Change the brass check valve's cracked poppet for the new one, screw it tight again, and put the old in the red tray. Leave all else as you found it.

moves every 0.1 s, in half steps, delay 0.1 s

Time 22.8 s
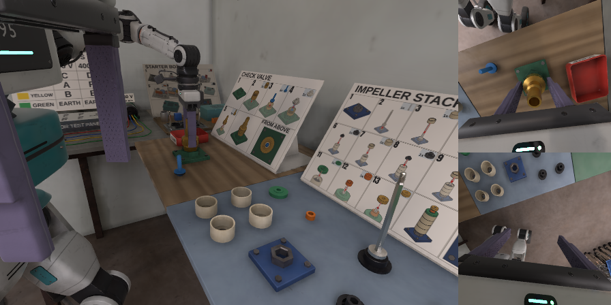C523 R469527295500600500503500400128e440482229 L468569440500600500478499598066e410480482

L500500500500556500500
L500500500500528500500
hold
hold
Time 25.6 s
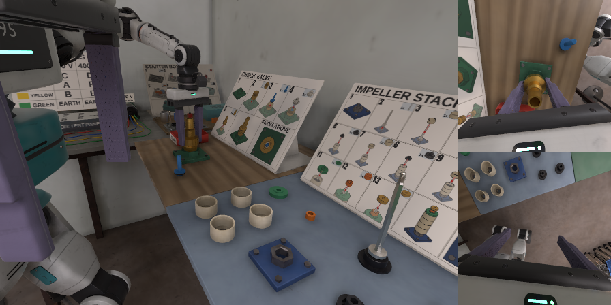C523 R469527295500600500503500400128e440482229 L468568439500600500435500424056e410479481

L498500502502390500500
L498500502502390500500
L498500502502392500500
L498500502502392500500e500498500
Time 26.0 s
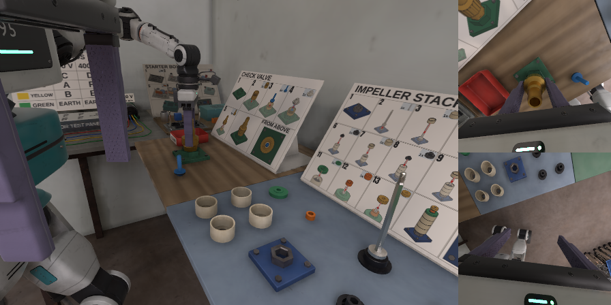C523 R469527295500600500503500400128e440482229 L468568439500600500513500401056e410478481

L498500502502390500500
L498500502502390500500
L498500500502392500500
L498500500502392500500e502496498
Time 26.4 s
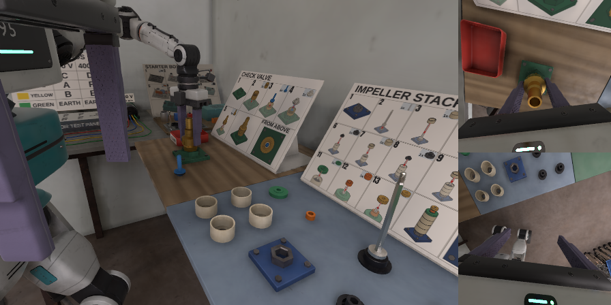C523 R469527295500600500503500400128e440482229 L468568439500600500582500443056e410477481

L498500500500390500500
L498500500500394502500
L500500500500418502500
L500500500500444500510
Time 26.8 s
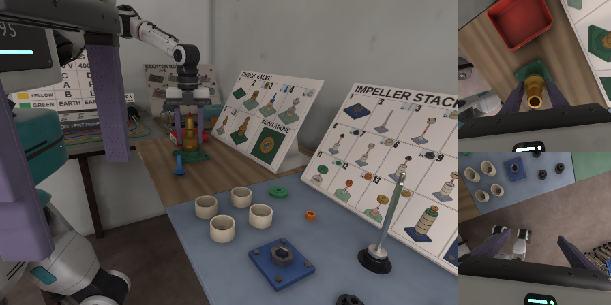C523 R469527295500600500503500400128e440482229 L468568439500600500598500521056e410476481

L500500500500470500500
hold
hold
hold
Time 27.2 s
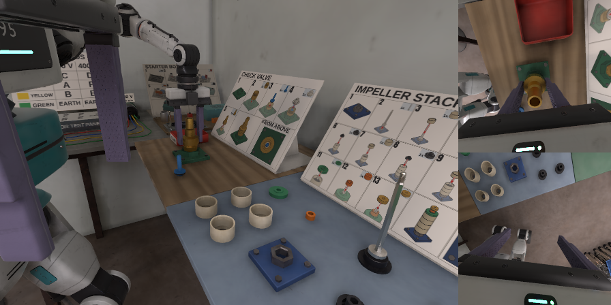C523 R469527295500600500503500400128e440482229 L468568439500600500589500546065e410475480

hold
L500500500500504500500
L500500500500528500500
L500500500500558500500e500508502
L500500500500584502500
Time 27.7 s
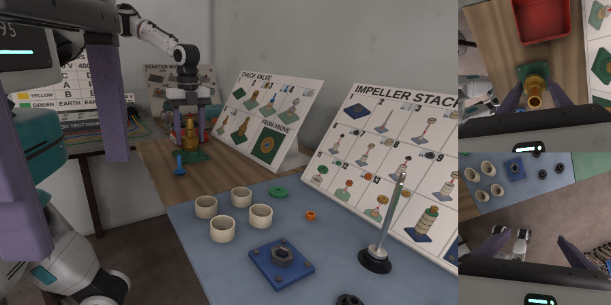C523 R469527295500600500503500400128e440482229 L468568439500600500593500538066e410475480

L500500500500600502500
L500500500500606500500
L500500500500608500500e497508503
L500500500500610500500
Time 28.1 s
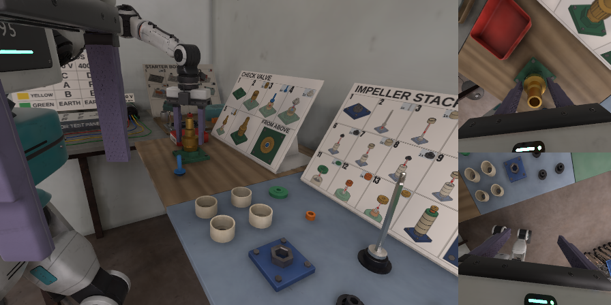C523 R469527295500600500503500400128e440482229 L468568439500600500595500468066e410476481

L500500500500610500500
L500500500500610500500
L500500500500608500500
L500500500500608500500e500508502
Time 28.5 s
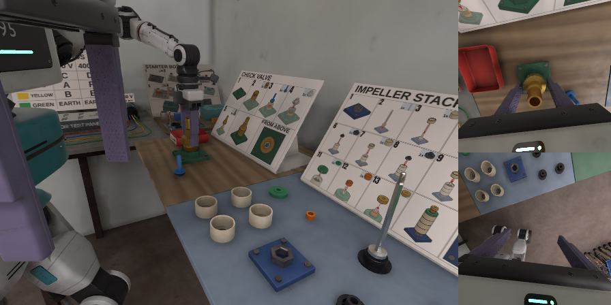C523 R469527295500600500503500400128e440482229 L468568439500600500540500408066e410477481

L500500500500610500500
L500500500500610500500
L500500500500608500500
L500500500500608500500e500504500
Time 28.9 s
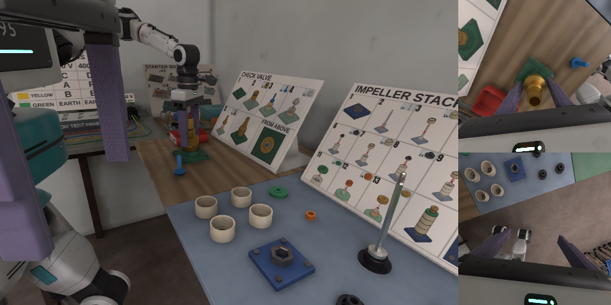C523 R469527295500600500503500400128e440481229 L468568439500600500459500409066e409478481

L500500500500610500500
L500500500500610500500
L500498500500608500500e500504502
L500500500500608500500
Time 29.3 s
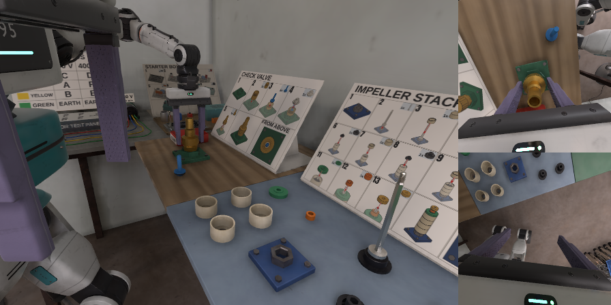C523 R469527295500600500503500400128e440482229 L468568439500600500405500469066e409479481

L500500502500610500500
L500500502500610500500
L500500500500608498500e498506502
L500500500500608498500
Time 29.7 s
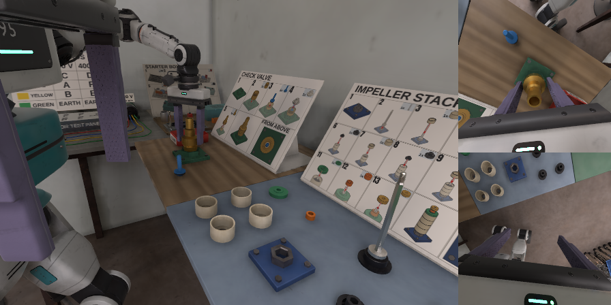C523 R469527295500600500503500400128e440482229 L468568439499600500413499550066e409479482

L500500500500610500500
L502500498500610500500e502506500
L500500500500604500500
L498500500500582500500
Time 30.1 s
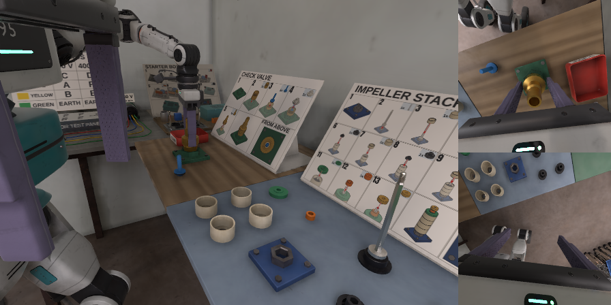C523 R469527295500600500503500400128e440482229 L468568439500600500478500598066e409480482

L500500500500556500500
L502500500500530500500
hold
L500500500
